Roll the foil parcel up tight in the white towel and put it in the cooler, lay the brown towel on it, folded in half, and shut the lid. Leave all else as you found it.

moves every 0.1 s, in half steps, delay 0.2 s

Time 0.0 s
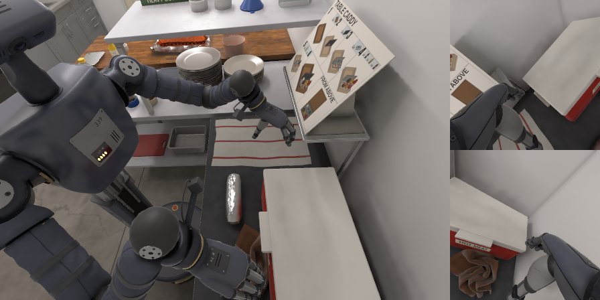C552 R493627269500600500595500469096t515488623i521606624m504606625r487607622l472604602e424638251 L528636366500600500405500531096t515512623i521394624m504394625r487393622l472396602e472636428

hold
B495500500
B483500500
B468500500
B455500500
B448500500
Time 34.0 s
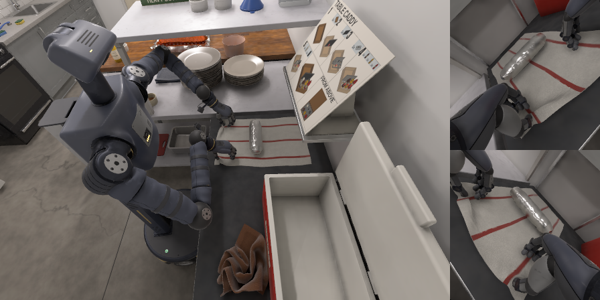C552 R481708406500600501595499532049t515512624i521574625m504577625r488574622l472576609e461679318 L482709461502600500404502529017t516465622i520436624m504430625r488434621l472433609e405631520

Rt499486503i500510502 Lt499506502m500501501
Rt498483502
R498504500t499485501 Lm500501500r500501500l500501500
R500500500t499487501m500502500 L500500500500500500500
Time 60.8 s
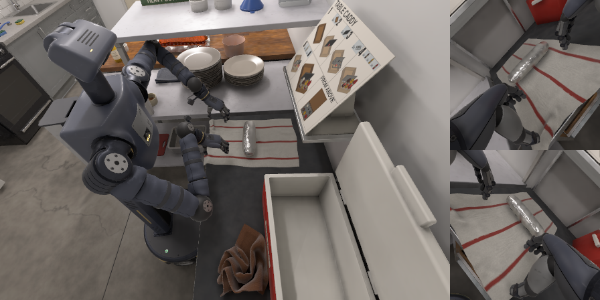C552 R471698406500600500596500528080t515499624i521594625m504594625r487594621l472596607e461679325 L472698462501600500405501532077t515498625i521406625m504405625r487405621l473408608e394622522

R500502500i500501500r500501500l500501500 Lt500503500m500499500r500499500l499496498
R500506500 L502506498t500502500
R502512498t500498500i500502500m500503500r500503500l500502499 L504512498t500503500i500498500m500497500r500497500l499494498
R504522498i500502500 L504522498m500498500
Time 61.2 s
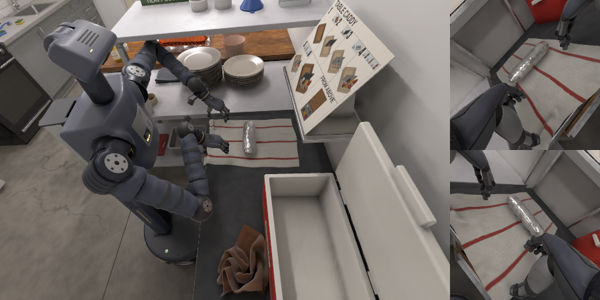C552 R471698406500600500596500528081t515499624i521595625m504594625r487595621l472596607e461679325 L472698462501600500405501532080t515501625i521405626m504405625r487405621l473408608e394622522

R506530498500500498500t500497500i500503500m500503500r500503500l500504498e499502486 L504530498t500503500i500497500m500497500r500497500l499494498
R504532498 L506532500
R504530500 L506530500500502498500
R502526500l499502499 L502526500
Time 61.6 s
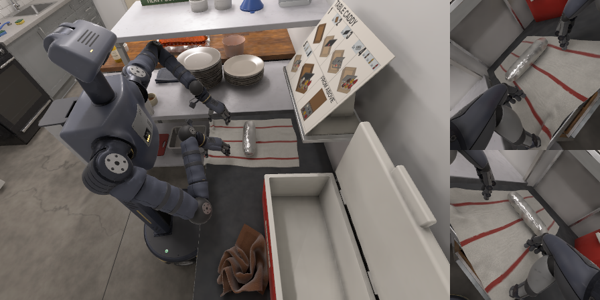C552 R472703406501600500596499528086t515496624i521598625m504597625r487598622l473596606e461680323 L473703462501600500405501532086t515504624i521403626m504402626r487402621l473402606e396625522

R500518500 L500520498
R498512500 L500512498
R500508500 L500506500
hold
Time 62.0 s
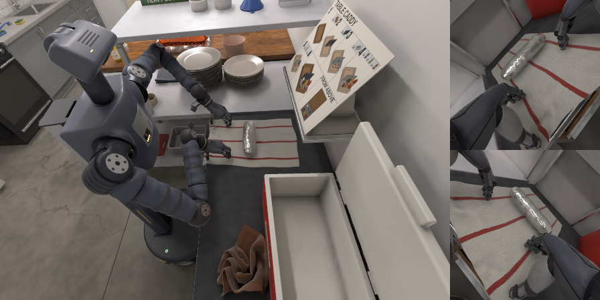C552 R472708406501600500596499528087t515496624i521598625m504598625r487598622l473596606e459681321 L474708462501600500406501533088t515504624i521402626m504402626r487401621l472401605e398628522

hold
R500502500500500500500
Rm501501500
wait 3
Rt500510500i500491500m500491500r500491500l500495502 Lt500492500i500508500m500508500r500509500l500503502
Rt500513500i500488500m500488500r500488500 Lt500488500i500512500m500512500r500513500l500506503
Rt500510500i500492500m500492500r500494500l500498501 Li500511500l500508503
Rt501511501i500497500m500497500r500496500l500498501 Lt501494501i500501500m500501500r500503500l500506502
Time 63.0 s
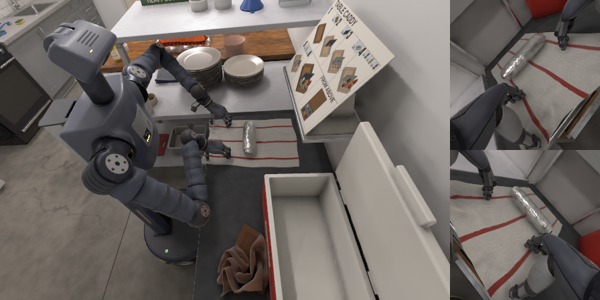C552 R472709406501600500596499527086t515496624i521597625m504597625r487597622l473595607e459681321 L474708462501600500406501533087t515504624i521404626m504402625r487403621l472401605e398628522

Rt501520500i500493500m500495500r500495500l500496500 Lt501485500i500505500m500503500r500503500l500506501
Rt502526499i500489500m500493500 Lt501476499i500509500m500506499l500505501
Rl500497500 Lt502475498i500511499
Rt502522496i500490499m500492499r500494500l500495500 Lt502476497i500509499m500508499r500504500l500504500
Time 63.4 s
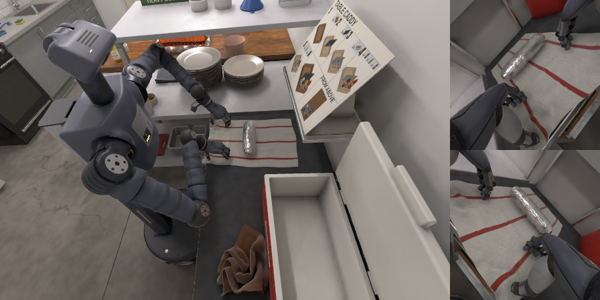C552 R472708406501600500596499528068t515505624i521587625m504589625r487587622l473589609e459681321 L474708462501600500406501533072t514498625i521412626m504409625r487413621l472410609e398628522

Rt501517496i500489498m500489499r500490500l500490500 Lt502478497i500510499m500509500r500508500l500508500
Rt499493501i500495500m500494500r500493500l500493500 L504504500t501483497i500510499m500510500r500510500l500510500
R500502498m500496501r500495500l500495500 Lt501486497i500510498m500509499r500510500l500509500
Ri500501501m500496501r500497500l500497500 Lt500491498i499510498m500509499r500509500l500508500
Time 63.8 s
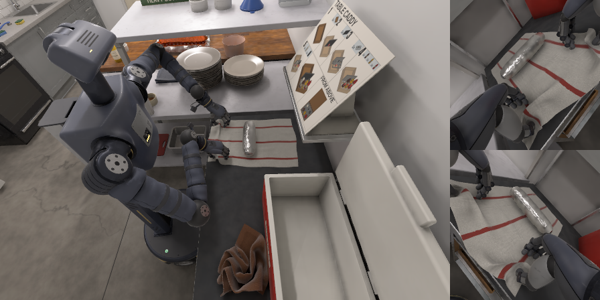C552 R472709406501600500596499528030t516531622i521574625m504579624r487580622l473581609e459681321 L474709462501600500406501533039t516475623i521425625m504419624r487418621l473417609e398628522

Lt500496499i500507499m500508499r500508500l500507500
R500500500500500500500t500504500i500497500m500499500r500495500l500495500 L500500500t500502501i500503500m500506500l500506500
Rt501513498i500492499m500497499r500495500l500495500 Lt500501501i500502500m500505500r500505500l500505500
Rt501520495i500489497m500496498 Li500502500l500504500
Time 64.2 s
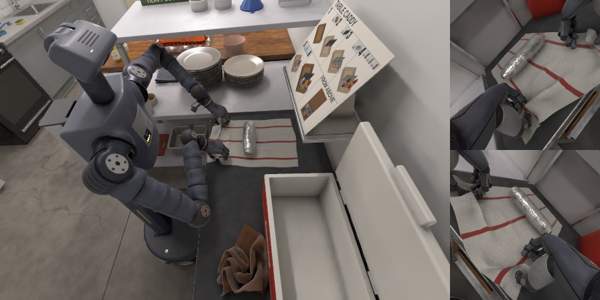C552 R472708406501600501596498527035t515524624i521572625m504575626r487574622l473576609e459681321 L474709462502600500406502533014t516461620i521436623m504429624r487430621l472428609e398628522

Rt501518495i500490498m500495499r500496500l500497500 Lt500498500m500504500r500503500
Rt501511496i500493498m500495499r500496500l500496500 Lt500498500i500503500m500503500r500503500l500503500
Rt500504499i500497500r500496500l500496500 Lt500499500
Rt499497502i500500501m500498500r500496500l500496500 Lt499503501i500500501r500503500l500503500
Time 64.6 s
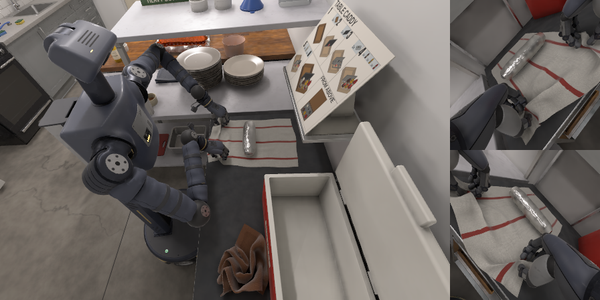C552 R472709406501600501596499528011t516540620i521562623m504571624r487569622l473571609e459681321 L474709462501600500406501533011t516462621i521438623m504433624r487435621l472434609e398628521

Rt499493504i500503502m500500501 Lt499505502m500501501
Rt499492503r500497500l500497500 Lt499506502i500498501r500502500l500502500
Rt499494503m500500501 Lt499505502i500498501r500502500
Rt500496501r500498500l500497500 Ll500502500
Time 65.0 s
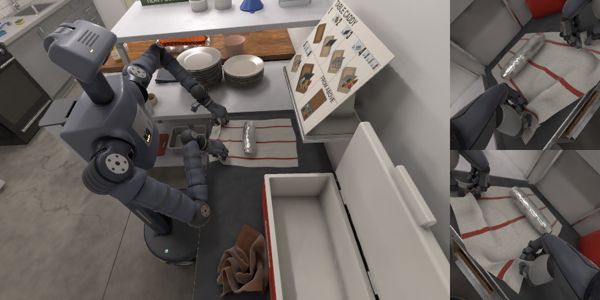C552 R472708406501600501596499528008t516541621i521560624m504568624r487564622l473566609e459681321 L474709462501600500406501533011t516463622i521440624m504435624r487439621l472437609e398628521

Rt500497501
Rm500499500r500498500 Lt500503501r500501500
Rt500503500i500498500m500498500 L498500500t500498500i500502500m500502500
R498498500t501510497i500494499m500496499 L498498500t501491497i500505499m500504499
R498496500t502517494i499491497m500495498 L500496500t502483494i500509497m500506498r500501500l500501500
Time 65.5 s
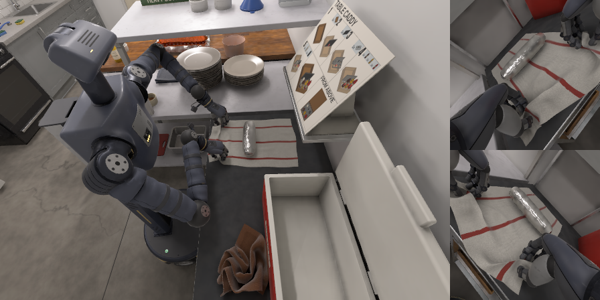C552 R472708406501600501596499528015t515534623i521562625m504568625r487561622l473563609e459681321 L474708462501600500406501533014t515466623i521438625m504435625r487441621l472439609e398628521

Rt502516494i499491497m500495498r500499500l500498500 Lt502484494i500509497m500506498r500502500l500502500
Rm500496499
Rt501510496r500499500 Li499508498
Ri500493498r500499500l500499500 Lr500501500l500501500
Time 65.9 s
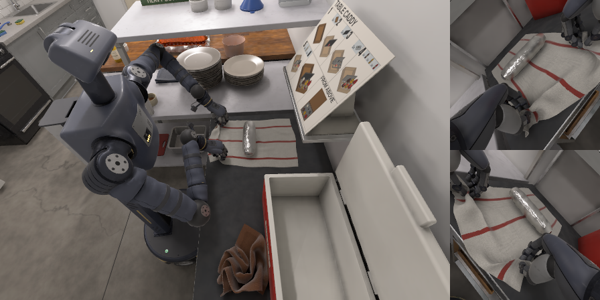C552 R472708406501600501596499528001t516543621i520557624m504562623r487560622l472562609e459681321 L474708462501600500406501533000t517456620i521442624m504442623r487442621l472440609e398628522

Rt501510496i500492498m500498500r500498500l500499500 Lt501491497i499509497m500502500r500502500l500501500
Rt501511496 Ll500502500
Rm500497500l500499500 Li500510497
R502496500t501512495i500491497r500499500l500498500 L500498500t501490496m500503500r500501500l500502500
R502490500m500497499r500498500 L500490500r500501500
R506478500t501513495m500497499 L506478498500500502500t501489495i499511496r500502500
R514464501l500499500 L514464495502498506500m501503499l500501500
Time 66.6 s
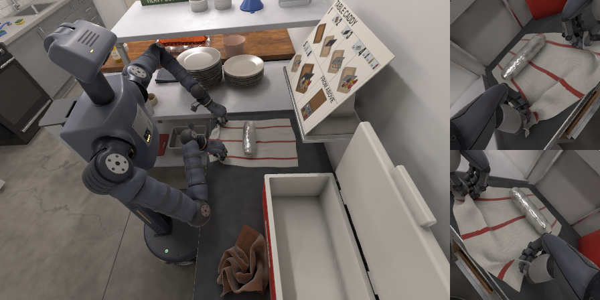C552 R472708406501600501596499527000t516543622i521557624m504561624r487557622l472559609e459681321 L474708462501600500406501533000t517456621i521442625m504443624r487445621l473443609e398628522

R524454501i499490497 L522454493504500508500l500501500
R530452500500500498500m500497499r500499500l500499500 L529452492504500508500
R526458499500500496500t501513494 L528458494502500506500t501488496
R518468499t501514494i499489496m500496499l500499500 L522470495502500506500
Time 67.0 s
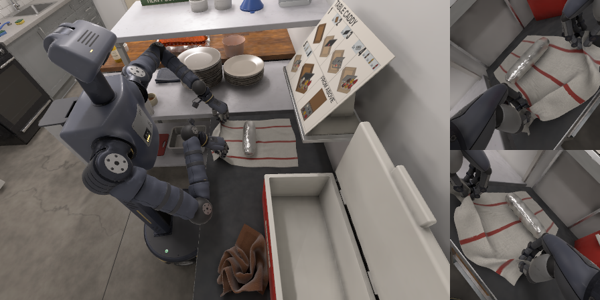C552 R475701406501600501596499527000t516544622i522557625m504560624r487556622l472558609e462679323 L477701461498600501405498532000t516456621i521442625m504444624r487447621l473444609e400627522

R510482501r500499500 L512482499i500512496
Lt501488495m500503499r500501500l500501500
Rl500499500 L500498500i499513496
R500500498t501515494 Lm500504499
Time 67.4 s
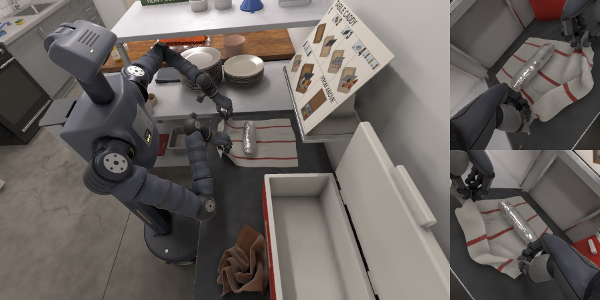C552 R480694406503600501596497527000t516543622i521557625m504559624r487555622l472557609e465676324 L482694460493600502406493532000t517455622i521441625m504444624r487447621l473445609e404627521

Li499513495m500504498r500501500l500501500
R500500500 Lt501487494i499514495l500501500
Ri499488496r500499500 Lm500504498r500501500
hold
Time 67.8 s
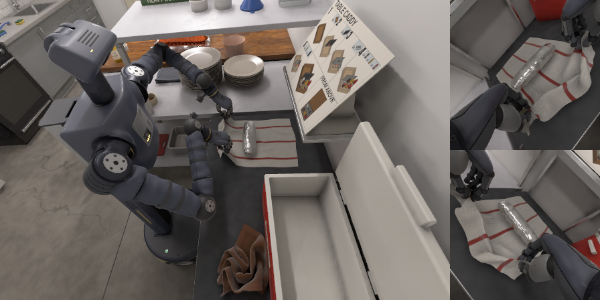C552 R480693406503600501596497527000t516543622i521557625m504559624r487554622l472556609e465676324 L482694460494600502406493532000t517456622i521442626m504445624r487448621l473446609e404627521

Rm500496499
Lt501486494
Rt501516493l500499500
Ri499488495r500499500
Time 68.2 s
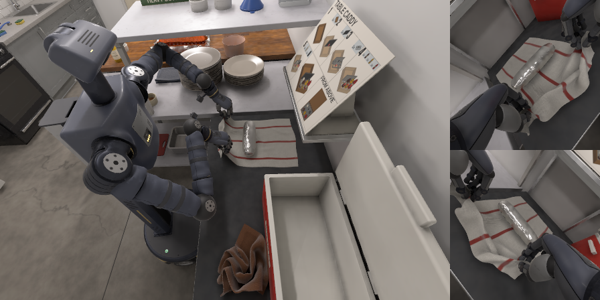C552 R480694406503600501596497527000t516543623i521557625m504559624r487553622l472556609e465676324 L482694460494600502406493532000t516456622i521442626m504445624r487449621l473447609e404627521

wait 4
R502498498 L502498500
R508492498500500498500e510490495 L510492499
R518484499502498496500 L522484495
R534474498502498496500 L540472494500500498500
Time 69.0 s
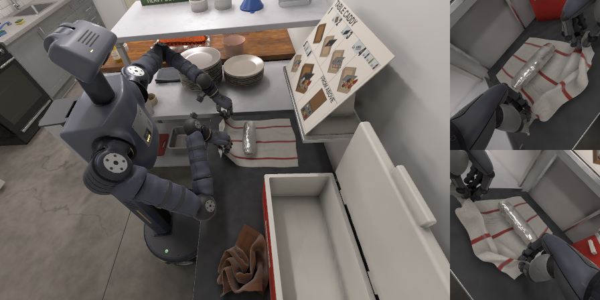C552 R480693406503600501596497527000t516543623i521557625m504558625r487553622l472555609e465676324 L482694460494600502406493532000t516456622i521442626m504445624r487449621l473447609e404627521

R550464497502500494500 L554464493
R560460495502500494500 L565460490500500498500
R566464496500500492500 L571464490498500496500
R572474496500500492500 L575474488498500494500
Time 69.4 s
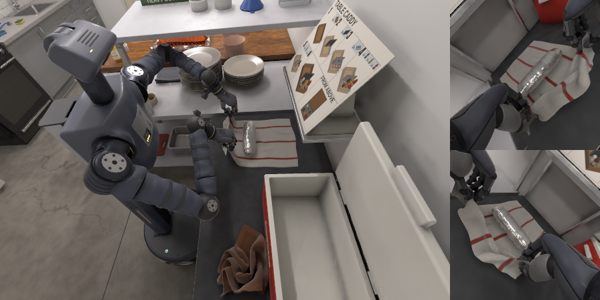C552 R487688406506600502596493528000t516543623i521557625m504558625r487553622l472555609e469672323 L490688459495600502405494532000t516456622i521442626m504445624r487449621l473447609e410629520

R576484496 L577484488498500494500e555510479
R580496497500500504500 L579498488e559506475
R580508499497500512500 L579510488e562512469
R578522500497500518500 L575524486502500502500
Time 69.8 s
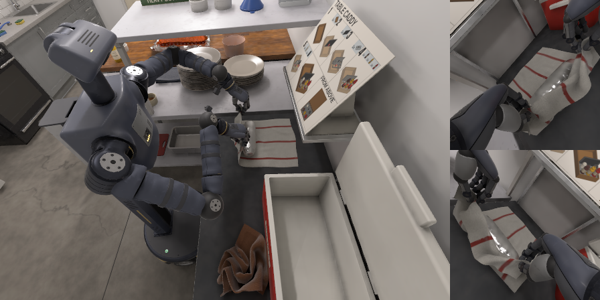C552 R503682406511599503595489528000t516543623i521557625m504558625r487553622l472555609e473667322 L506682457498600501405498532000t516456622i521442626m504445624r487449621l473447609e422631516

R572534502497500520500e515480517 L567534486502500506500
R560544501495500518500 L557544487504500508500
R550552503495500514500 L549552489504500508500
R538554504497500510500 L537556490504500506500
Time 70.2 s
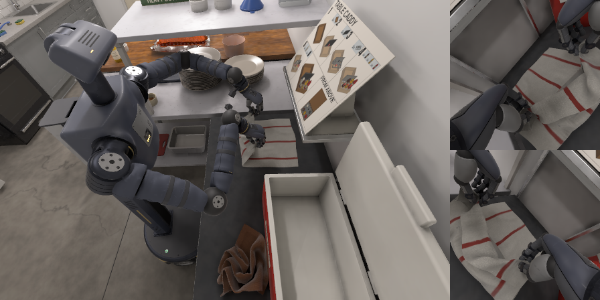C552 R520687406498600500596502528000t516543623i521557625m504558625r487553622l472555609e476663324 L523687455495600501406495532000t516456622i521442626m504445624r487449621l473447609e436635509

R528554504500500508500 L527554491504500506500
R514552503500500506500 L512550495504500506500
R502546500 L502544496
R494532502 L496532498
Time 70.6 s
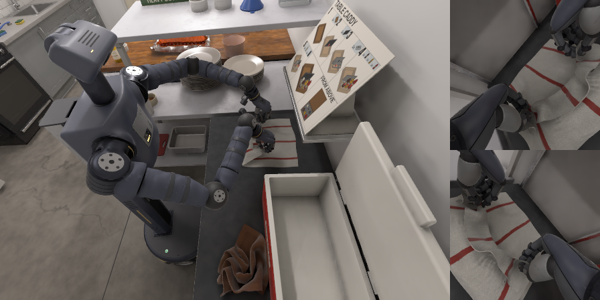C552 R528698407489599497595512528000t516543623i521557625m504558625r487553622l472555609e477662329 L531699453489599504406488532000t516456622i521442626m504445624r487449621l473447609e446640501

R492520502500502500500 L492520500
L496508502
hold
R500500500
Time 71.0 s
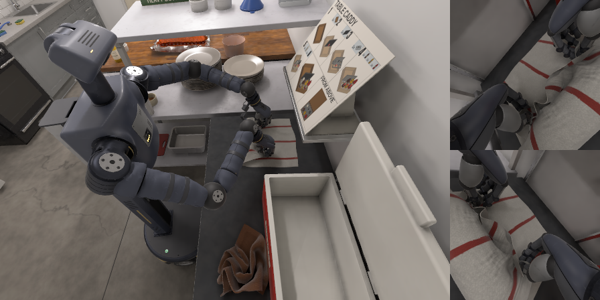C552 R528706407487599497595513528000t516543623i521557625m504558625r487553622l472555609e475665330 L531706453487599505406487532000t516456622i521442626m504445624r487449621l473447609e446643499

hold
hold
hold
R494500500 L494500500500500502500
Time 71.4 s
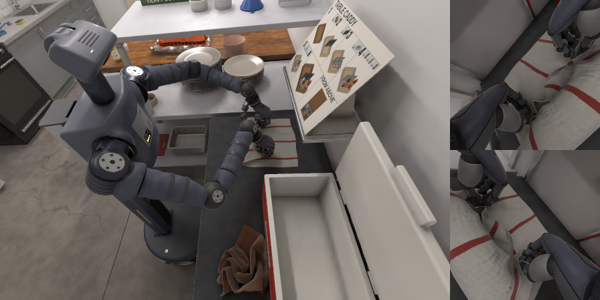C552 R528706407487599497595513528000t516543623i521557625m504558625r487553622l472555609e475665330 L531706453488599505406487532000t516456622i521442626m504445624r487449621l473447609e446643499

R488500499 L488500501
R480498501498498500500 L478498503
R472496502 L470496502
R466496504 L466496504
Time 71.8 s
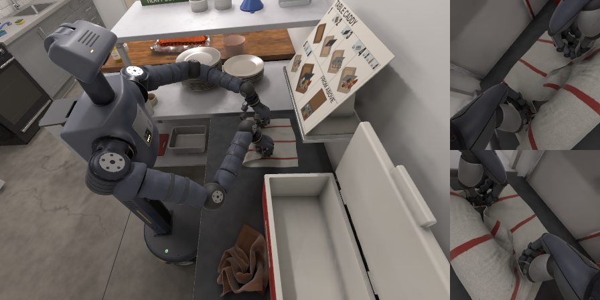C552 R527706407487599497595513528000t516543623i520557625m504558625r487553622l472555609e474666329 L530706453487599504406486532000t516456622i521442626m504445624r487449621l473447609e446643499

R464496502 L464496504
R462498502500500502500e496504492 L462498504e479490521
R462500504 L460502504
R462500504 L462500504
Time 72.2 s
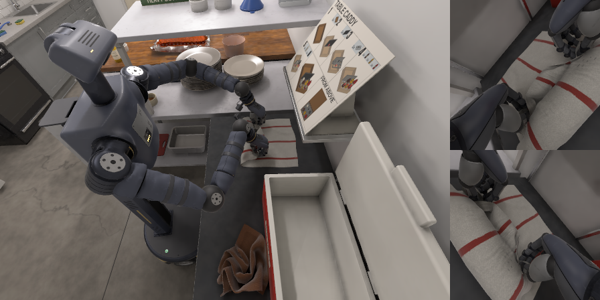C552 R520705408488599496595513528000t516544623i520558625m504559625r487553622l472555609e473668328 L523705453487599504406487532000t516455622i521442626m504445624r487449621l473447609e441642504

R462502506 L462502504500500502500
R468504504498500502500 L470504502
R476504505i500486495 L478506501
Ll500501500
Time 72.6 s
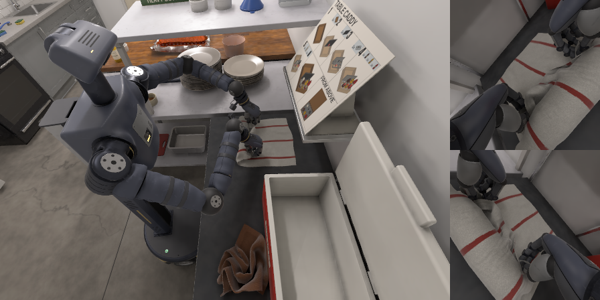C552 R513704408487599496595513528000t515545622i520558626m504559625r487553622l472555609e472669327 L516704454487599504406486532000t516455622i521441626m504444625r487449621l473447609e436640507

R492508504
Rm500495498
hold
hold
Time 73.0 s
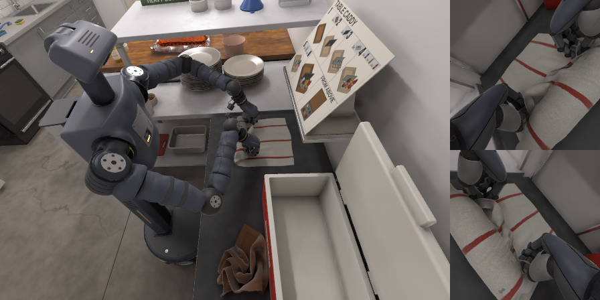C552 R511704408486599496595514528000t516545622i522558626m504559625r487553622l472555609e472669327 L514703454487599504406486532000t516454621i521441626m504444625r487449621l473447609e434640508

L494506502
hold
R502506502 L500506500
R508506502 L508508498
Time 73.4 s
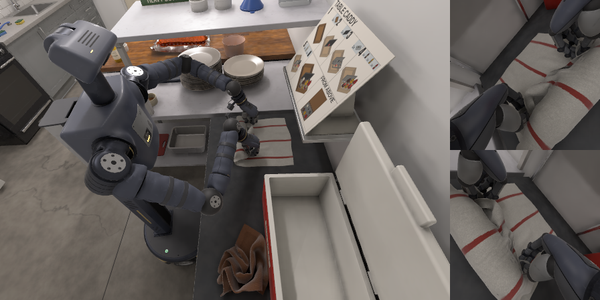C552 R511704408486599496595514528000t516545622i522558626m504559625r487553622l472555609e472669327 L514704454487599504406486532000t516454621i521441626m504444625r487449621l473448609e434640508

R520506501 L520508499
R530506500 L530508498
R532504498t501512495i499488496m501496498 L534504496
R530502498t501509497i499490497m501497499 L530502496t501488495
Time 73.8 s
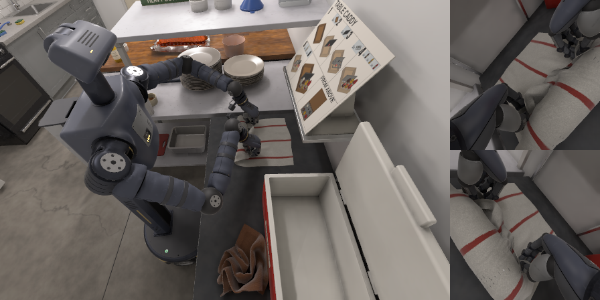C552 R513705408486599495595515528000t516545622i522558626m504559625r487553622l472555609e472669327 L516705454486599504406486532000t516455622i521441626m504444625r487449621l473448609e436641507

R520500497t500505498i499492497m500498499r500501500l500501500 L520500497t501493497i500511496m500503499r500499500l500498500
R512498497t499496501i499499499m500501500r500506500l500506500 L512498499t500504501i500504498m500498500r500493500l500494500
R506498498t499490501i499503499m500502500r500508500l500507500 L506498500t499511502i500499499m500495500r500492500l500491500
R504498498t499489502r500507500l500507500 L504498500t499513503i500498499r500492500l499492500
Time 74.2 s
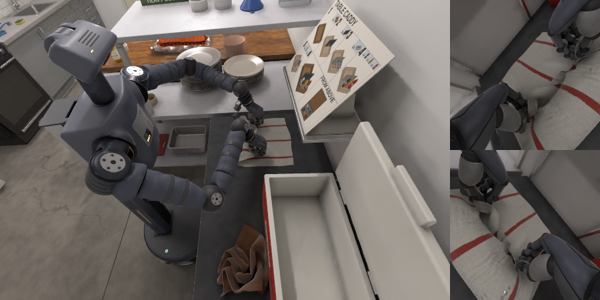C552 R519705408486599495595515528000t516544623i522558626m504559625r487553622l472555609e473667328 L522705453486599504406485532000t516455622i521441626m504444625r487449621l473447609e440642504

R504494500t500488501i500507500m500504500r500507500l500507500 L504494500t499515502i500493500m500493500r500492500l500493500
R504488498500500498500t500493500i500504500 L504488498t499508501i500495500m500496500l500494500
R504478498t500494500i500506500m500505500r500506500l500506500 L504478498500500498500t500506500i500494500m500495500r500494500l500493500
R504468498502500496500t500497500 L504466500498500496500m500496500r500496500
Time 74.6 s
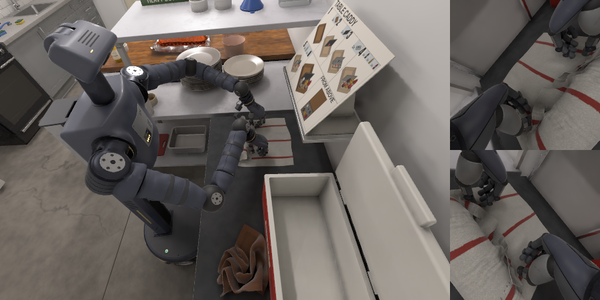C552 R520705407486599495595515528013t515533624i521561625m504561625r487561622l472563609e473667328 L523705453486599504406486532013t515467624i521440625m504439625r487439621l472438609e441641503

R500460498502500492500t500495500i500505500m500506500r500505500l500505500 L500458504498500494500t500504500i500495500m500495500r500495500l500495500
R492456494503500488500i500504500r500504500 L494456508497500490500t500504500r500496500l500496500
R477450489505500482500t500495500i500505500m500505500r500505500l500505500e502496470 L481450515493500482500t500505500i500495500m500495500r500495500l500495500e458478536
R463448484507500474500t500496500m500504500r500504500e496500460 L467448524489500475500t500504500r500496500l500496500e435474548
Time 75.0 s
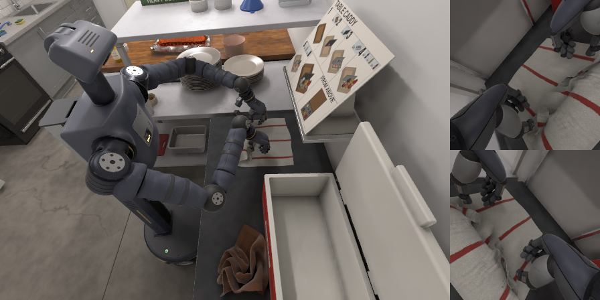C552 R521698407490599497595511528024t515527624i521567625m504566625r487567622l472569609e475665327 L524698454489599504406489532025t515473624i521433625m504433625r487433621l472431609e440639505

R455448479508500470500t500496500i500504500m500504500r500504500l501505500 L458448528490500471500t500504500i500496500m500496500r500496500l500496500
R451452479508500472500t500496500i500503500m500503500r500503500 L456452528490498471500t500504500i500496500m500497500r500497500l500497500
R463462482505500478500 L467464522491500477500
R477476489503500486500l500501500 L481476515493500486500
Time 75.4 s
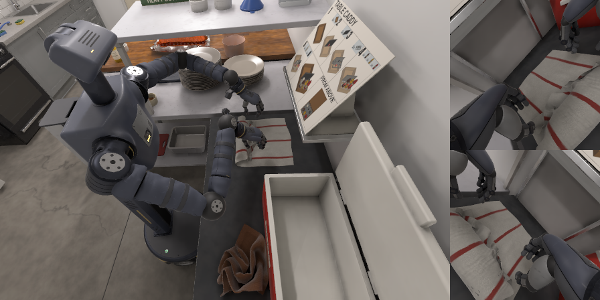C552 R515687404508600502596492528035t515522624i521572625m504572625r487573622l472574609e474665320 L519687458507600498406507532035t515478624i521428625m504428625r487427621l472425609e427635514

R490492495502500494500 L494490508
R500500498 L500498502
R502500498500500500500
hold
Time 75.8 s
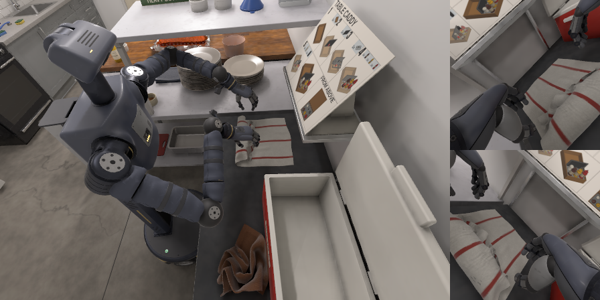C552 R509681401520598506594480528039t515519624i521574625m504574625r487574622l473577609e472667315 L514681461519598493407520531040t515481624i521425625m504426625r487426621l472424609e417632518

hold
hold
Le496510500
Le496524496
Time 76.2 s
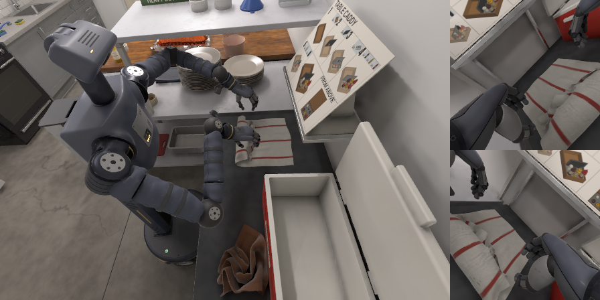C552 R510681401520598506594480527039t515519624i521574625m504574625r487574622l473577609e472667315 L514681461519598493407520531040t515481624i521425625m504426625r487426621l472424609e417632518

Le494534494
Le492542492
Le493544490
Le493546488
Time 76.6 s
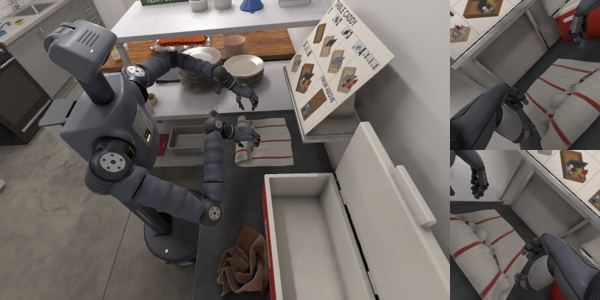C552 R510681401520598506594480528039t515519624i521574625m504574625r487574622l473577609e472666315 L514681461519598493407520531040t515481624i521425625m504426625r487425621l472424609e416636517

Le495550484
Le495554480
Le495558476
Le496560472
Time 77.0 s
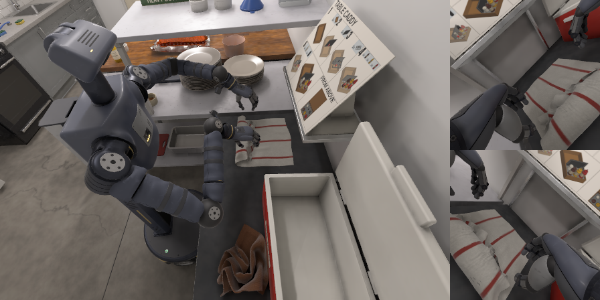C552 R510681401520598506594480528039t515519624i521574625m504574625r487574622l473577609e472666315 L514681461519598493407520531040t515481624i521425625m504426625r487425621l472424609e415646514

Le498564464
Le500566458
Le503568450
Le505568444
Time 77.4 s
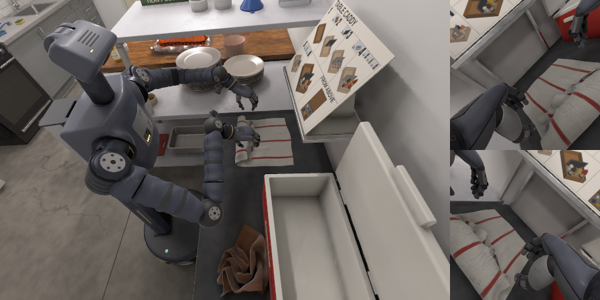C552 R510681401520598506594480528039t515519624i521574625m504574625r487574622l473577609e472666315 L514681461519598493407520531040t515481624i521425625m504426625r487425621l472424609e414659508

Le508566436
Le512560431
Le514556427
Le518552423
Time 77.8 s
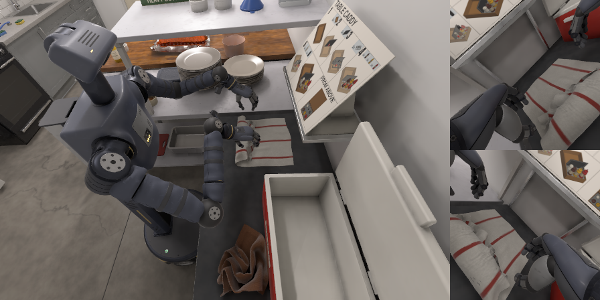C552 R510681401520598506594480528039t515519624i521574625m504574625r487574622l473577609e472666315 L514681461519598493407520531040t515481624i521425625m504426625r487425621l472424609e415674496

Le521544419
Le517528441
hold
hold
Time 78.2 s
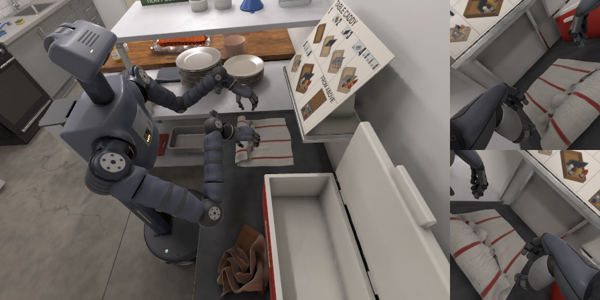C552 R510681401520598506594480528039t515519624i521574625m504574625r487574622l473577609e472666315 L514681461519598493407520531040t515481624i521425625m504426625r487425621l472424609e419685479

hold
hold
R500500500
Lt512495501i500491501m500496501r500499500
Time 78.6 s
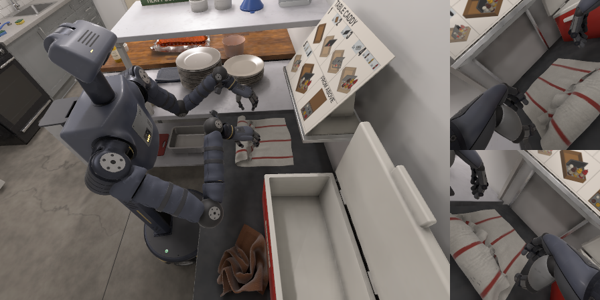C552 R510681401520598506594480528039t515519624i521574625m504574625r487574622l473577609e472666315 L514681461519598493407520531040t515481624i521425625m504426625r487425621l472424609e421687476

Lt538477495i502470497m500480503r500490501l499497500
Lt552455480i504449487m500454500r498467500l495485497
Lt541439463i505445475m501439487r497447489l491469489
Lt506435454i503464479m501444476r496447480l490462480
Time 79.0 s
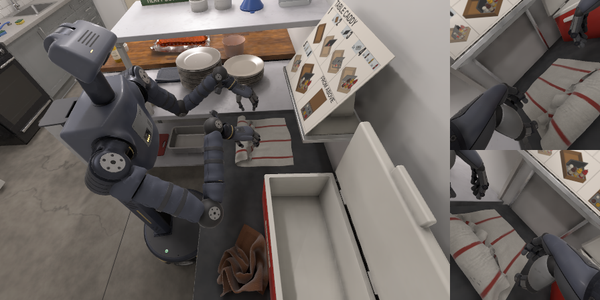C552 R510681401520598506594480528039t515519624i521574625m504574625r487574622l473577609e472666315 L514681461519598493407520531043t529476625i521415626m504420626r487423622l472423609e421687476

Lt490455466i502483486m501470482l493470481
Lt487476481i501494494l497486489
Lt494493495i501495494m500493493r499491491l498493493
Ri500501500 Lt495498500
